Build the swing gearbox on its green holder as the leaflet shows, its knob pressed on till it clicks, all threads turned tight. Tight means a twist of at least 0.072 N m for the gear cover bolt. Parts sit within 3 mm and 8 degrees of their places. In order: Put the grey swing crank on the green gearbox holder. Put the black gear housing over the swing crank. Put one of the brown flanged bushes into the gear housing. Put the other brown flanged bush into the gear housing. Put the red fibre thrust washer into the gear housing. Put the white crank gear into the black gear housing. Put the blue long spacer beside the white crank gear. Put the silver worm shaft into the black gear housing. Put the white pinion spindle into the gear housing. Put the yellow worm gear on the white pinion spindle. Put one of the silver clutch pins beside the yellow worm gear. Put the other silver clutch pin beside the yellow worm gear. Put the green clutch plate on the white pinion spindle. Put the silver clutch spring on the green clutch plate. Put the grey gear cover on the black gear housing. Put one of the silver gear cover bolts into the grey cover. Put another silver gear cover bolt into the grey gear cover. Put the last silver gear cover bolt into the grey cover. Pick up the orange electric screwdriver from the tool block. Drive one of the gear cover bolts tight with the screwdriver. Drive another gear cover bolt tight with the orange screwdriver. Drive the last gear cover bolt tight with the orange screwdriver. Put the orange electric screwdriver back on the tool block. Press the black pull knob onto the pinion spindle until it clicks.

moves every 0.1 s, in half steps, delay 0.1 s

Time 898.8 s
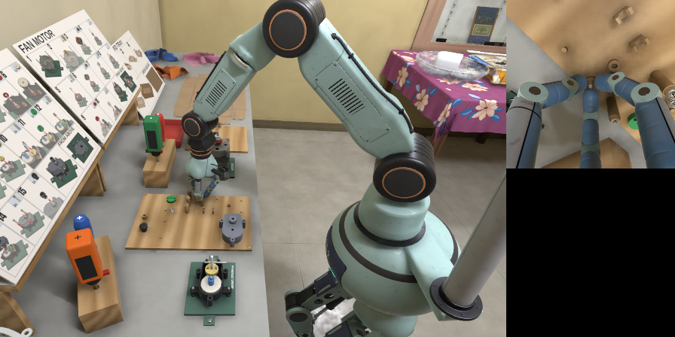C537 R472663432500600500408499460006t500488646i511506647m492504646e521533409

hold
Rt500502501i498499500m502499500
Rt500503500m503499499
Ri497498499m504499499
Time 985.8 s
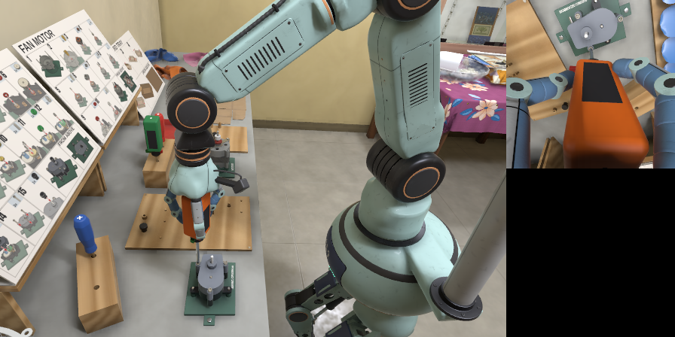C537 R479616361500600499425500434041t500476645i534514647m483518645e551509380

R500484500t501522489
Rt501522489i457482474
R500496500t501523489
Rt501523489m531483480
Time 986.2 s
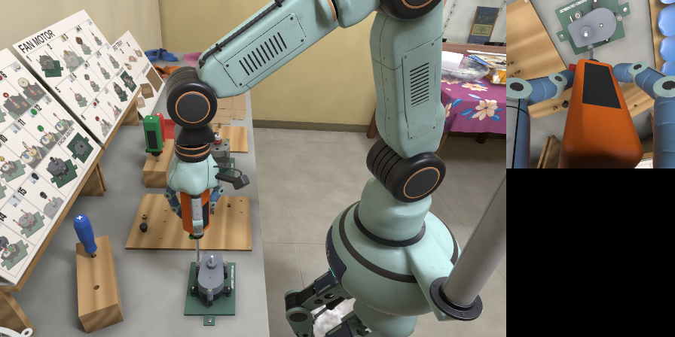C537 R479613361500600499425499434040t500475645i530516646m479514646e552508380

Rt501523489
R503492501502504499500t501522489i460480475m532484480
R503478501502514499500t501522489
R509468500500524500500t501522489
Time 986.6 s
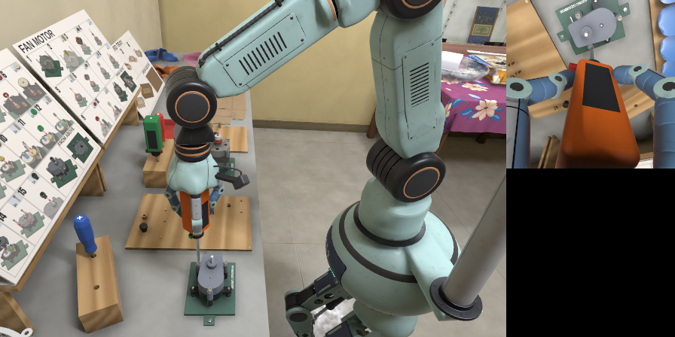C537 R480612361501600500423500436040t500475645i529517646m478514646e553508380

R522464502500530500500t501522489
R533470502500534500500t501522489
R542482502500534500500t501522489m532485480
R547492501500534500500t501522489
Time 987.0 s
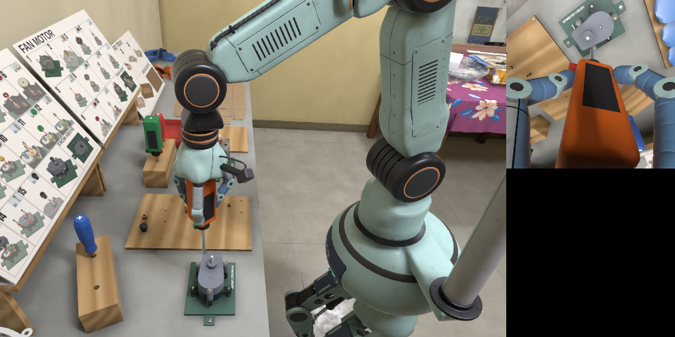C537 R485606361500600500410500456040t500475645i529517646m478514646e561505382

R548500503500536500500t501522489
R539510504500532500500t501522489
R526522501500526500500t501522489
R513522499500516500500t501522490
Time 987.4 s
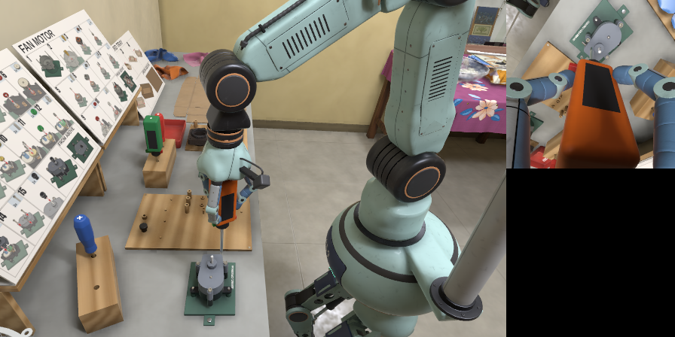C537 R494607362499600500402499479040t500475645i529517646m478514646e567503384

R504512500t501522490
R500502500499502498500t501522490
Rt501522489
R500498500500500500500t501522489
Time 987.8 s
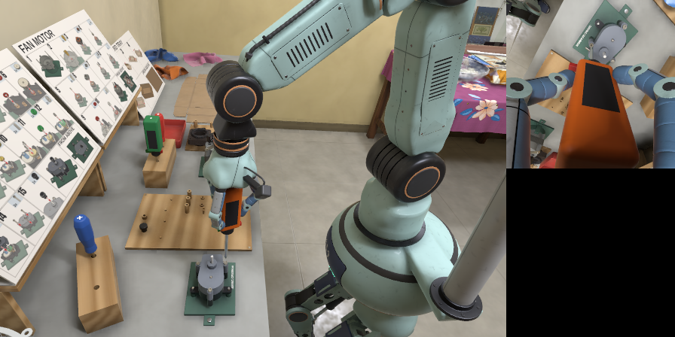C537 R495610362500600499401500485040t500475645i529517646m478514646e566504384

R500502500t501522489
R500510500503500501500t501522489
R498516501t501522489
R498514501t501522489
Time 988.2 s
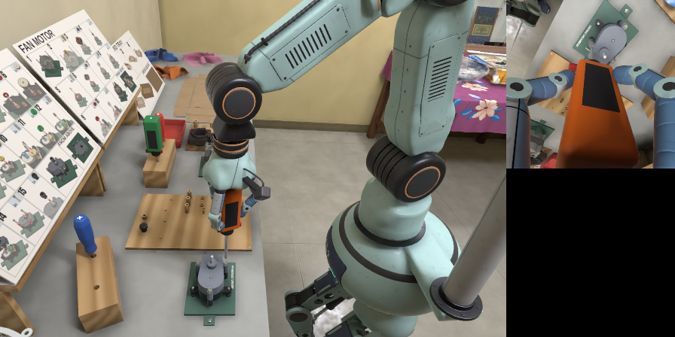C537 R495612362500600501401500485040t500475645i529517646m478514646e565504383

R501512502t501522489
R501510502t502522490
R500506500t502522490
R500506500t502522489i461480476m533486480
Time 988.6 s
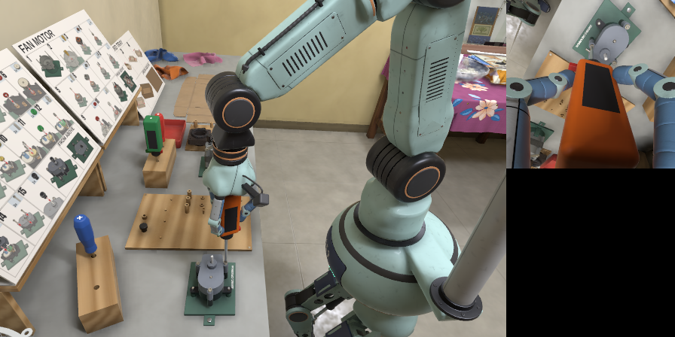C537 R495615362500600501401500485040t500475645i529517646m478513646e564504383

R500508500t502522489
Rt502522490i461480477
R502510499t502521490
Rt502521490
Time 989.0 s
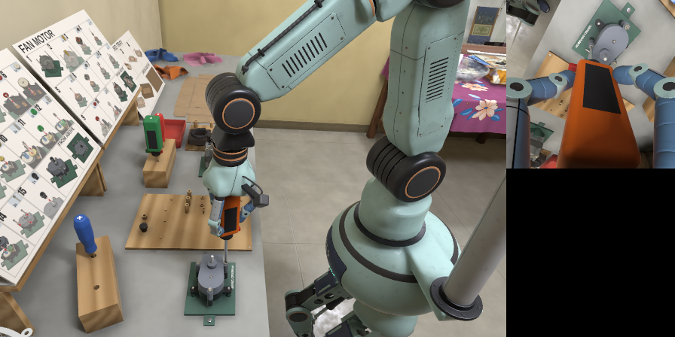C537 R495615362500600500401500485040t500475645i529517646m478514646e564504383

Rt502521490
Rt502521490
Rt502521490
Rt502521490
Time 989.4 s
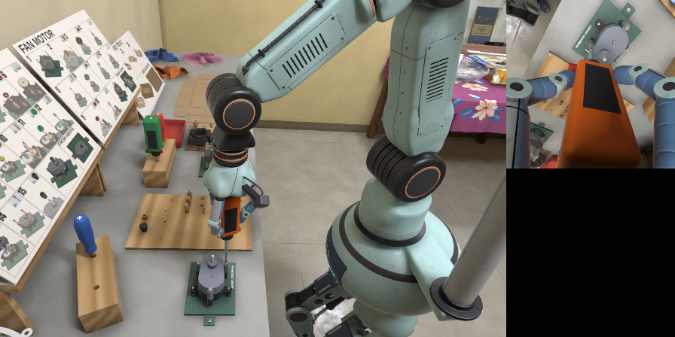C537 R495615362500600501401500485040t500475645i529517646m478514646e564504383

Rt502521490
Rt502521490
R500508500t502521490
Rt502521490
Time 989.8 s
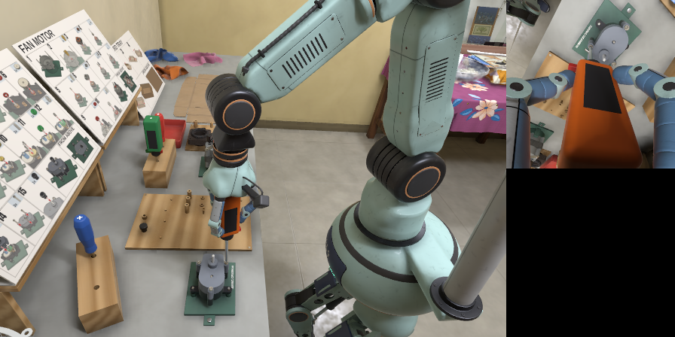C537 R495615362500600501401500485040t500475645i529517646m478514646e564504383

Rt502521490
R500508500t502521490
Rt502521490
Rt502521491
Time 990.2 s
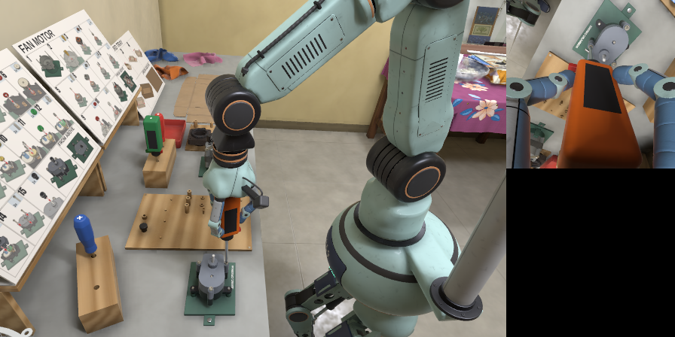C537 R495615362500600501401500485040t500475645i529517646m478514646e563504383

Rt502521491
Rt502521491
R500508500t502521490
Rt502521490
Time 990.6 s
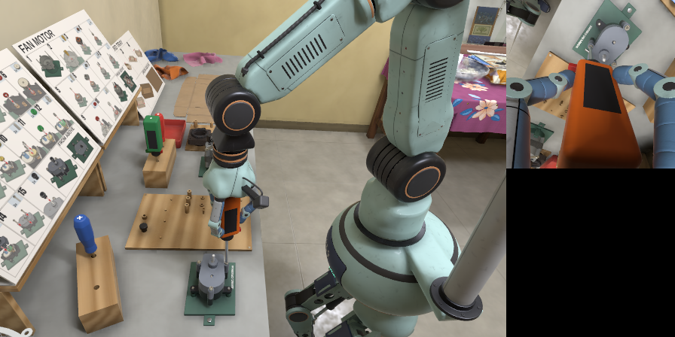C537 R495615362500600501401500485040t500475645i529517646m478514646e563504383

Rt502521491
Rt502521491i461481477
Rt502521491
Rt502521491
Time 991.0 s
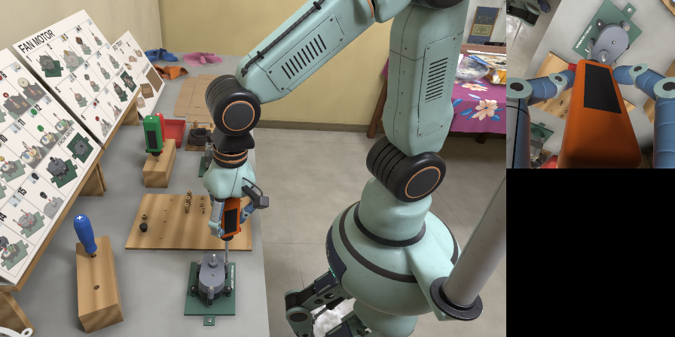C537 R495616362500600501401500485040t500475645i529517646m478514646e563504383

Rt502521491
Rt502521491m532486481
Rt502521491
Rt502521491
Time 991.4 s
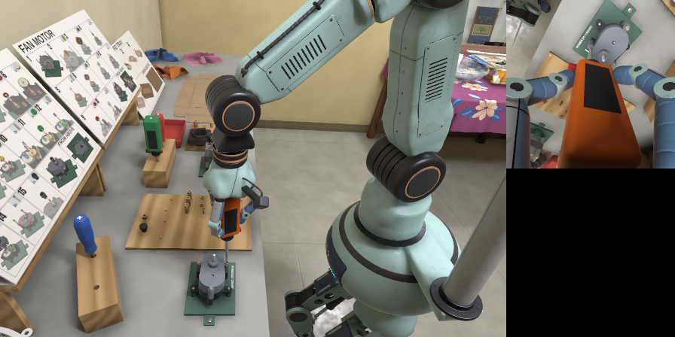C537 R495616362500600501401500485040t500475645i529518646m478514646e563505383

Rt502521491
R500506500t502521491
Rt502521491
Rt502520491
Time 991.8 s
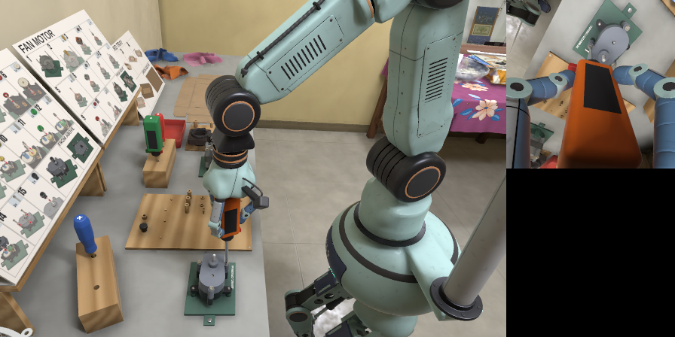C537 R495616362500600501401500485040t500475645i529518646m478514646e563505383

Rt502520491m533487481
R500506500t502520491
Rt502520491
Rt502520491
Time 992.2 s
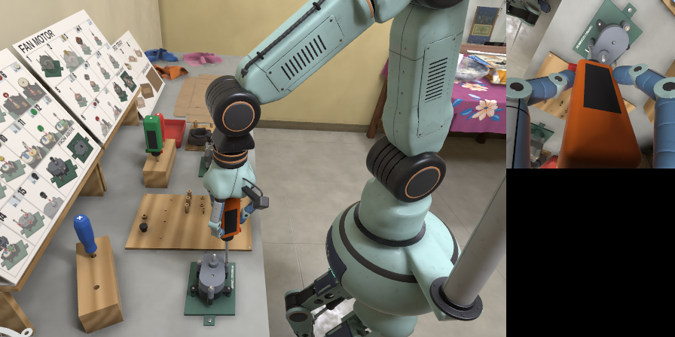C537 R495616362500600501401500485040t500475645i529518646m478514646e563505383

Rt502520491
Rt502520491
R499508498t502520491
Rt502520491m531485480
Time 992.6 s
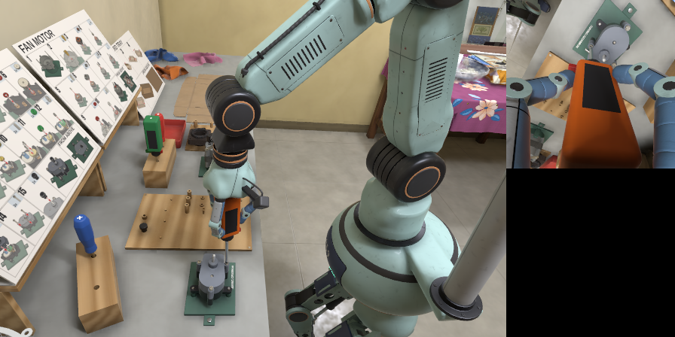C537 R495616362500600501401500484041t500475645i530517646m479515646e563504383

Rt502520491
Rt502520491i459483477
R500504500t502520491i457485477m529482481
R500500500t502520491i455487477
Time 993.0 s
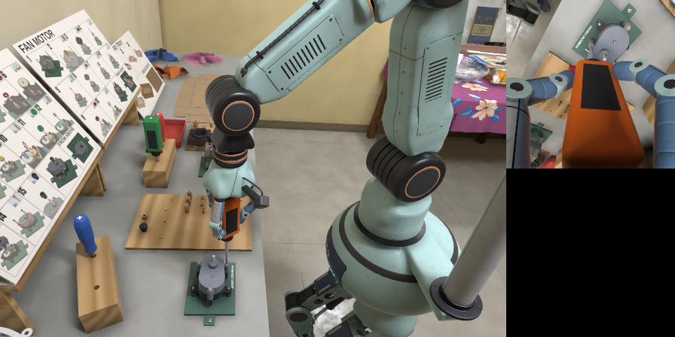C537 R495616362500600500401500483041t500476645i534513646m483518645e563504383

Rt502520491i453489477m525479482
Rt502520491i452491476m524478482
Rt502520491m523477482
Rt502520491i451492476m523476482
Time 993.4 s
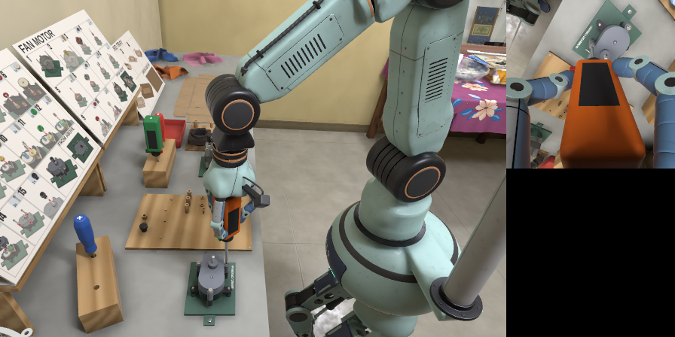C537 R495615362500600500401500483041t500476645i535512646m484519644e563504383

Rt502520491i451492476m524476481
R500500500500498500500t502520491
R500498500500484500500t502520490i456485474m531481479
R500498500501474502500t502520491i457483474
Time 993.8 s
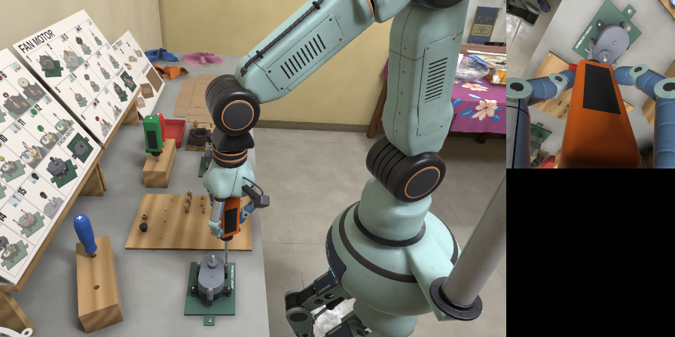C537 R495616362500600500402500482040t500476645i528519646m477514646e563504383

R500496500501470502500t502520491
R500496500500468500500t502520491i460480474m536485479
R498496501500468500500t502520491i462478474m537488479
R498498501500468500500t502521490i465476474m539490478
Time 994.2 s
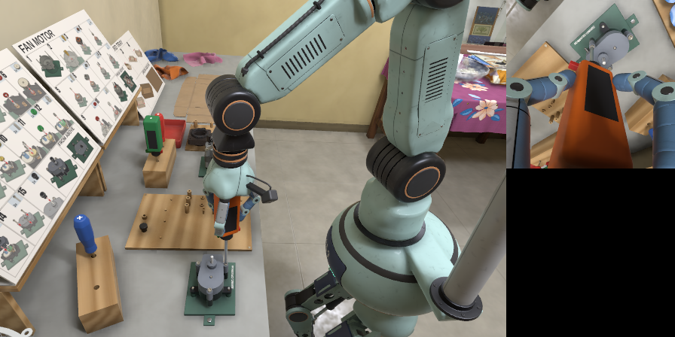C537 R495615362500600500410500457041t500475645i521522645m472508646e564504383

R500498500500466500500t502521490i466475475m540491478
R500498500500472500500t502521491i467475477
R500498500500486500500t501521490i469476478m540492478
Rt501521491m540492478
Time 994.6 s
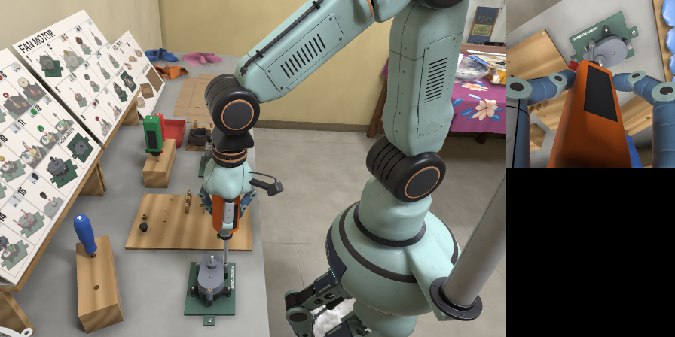C537 R495615362500600500421500439041t500475645i522521645m472509646e563504383

Rt501521490i468476478
Rt501521490m540492478
R500498500500498500500
R500498500500492500500
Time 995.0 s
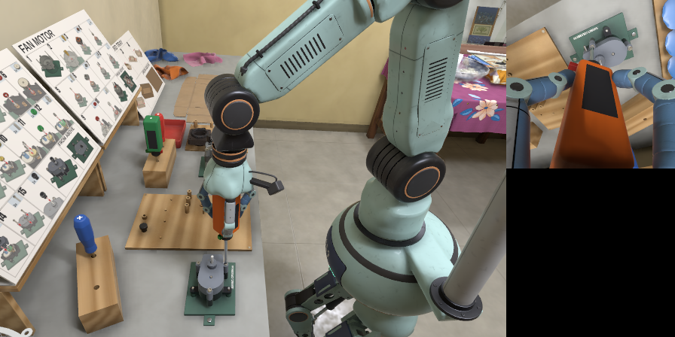C537 R495615362500600500422500438041t500475645i526519646m475512646e563504383

R500496500500492500500
R500488500500496500500
R500484500
hold
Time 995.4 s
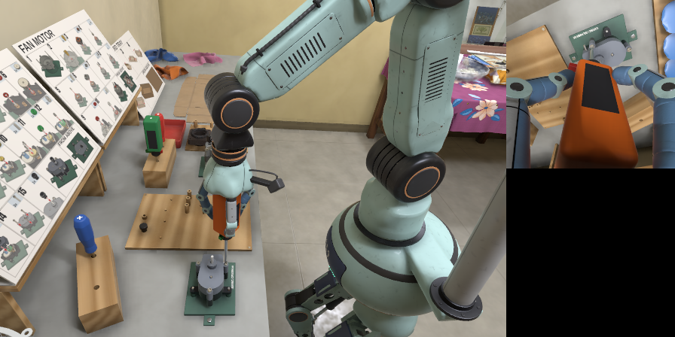C537 R495614362500600500425500434041t500475645i528517646m477514646e564504383

R500496500
hold
hold
R498486497500510500500
R496476489500520500500
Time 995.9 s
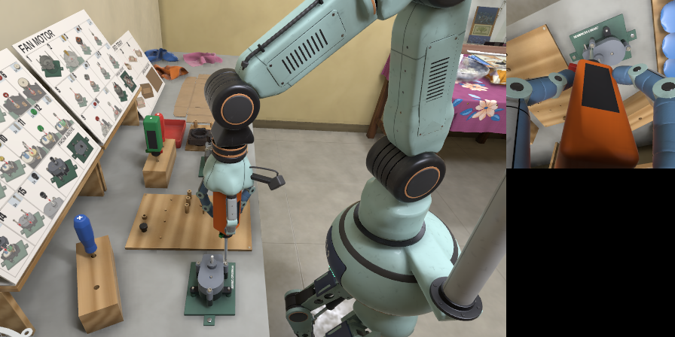C537 R495613362500600500424500435041t500475645i528517646m477514646e565504383

R492478477500528500500
R488488466500532500500
R484494459500532500500
R483498457500532500500
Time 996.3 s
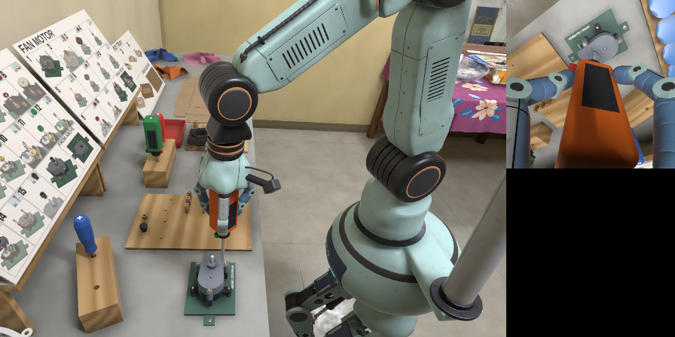C537 R493609356500600501412500453041t500475645i528517646m477514646e563505382

R484498459500534500500
R484498459500534500500t501521490m535489479
R487502464498528501500t501521490
R489506472498520501500t501521490
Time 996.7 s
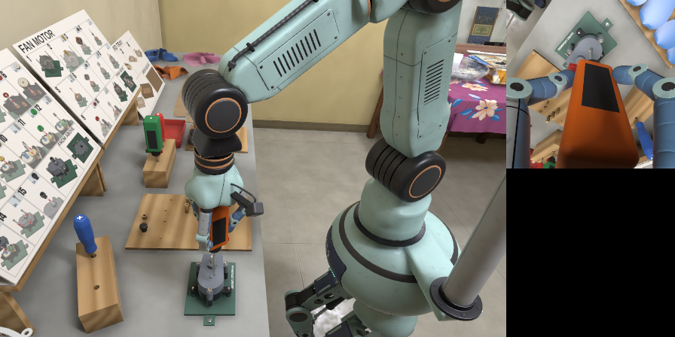C537 R489609348500600501403501474041t500475645i529517646m478514646e559506379

R494504485500510500500t501521490
Rt501521490
Rt501521490
Rt501521490
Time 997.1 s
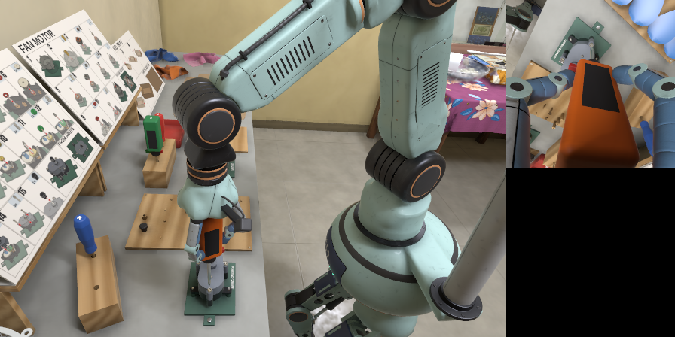C537 R488610344500600501401500483041t500475645i529517646m478514646e556507377

R500500500498500501500t501521490
R500506500t501521490m535490479
R501514502t501521490
R501516502t501521490
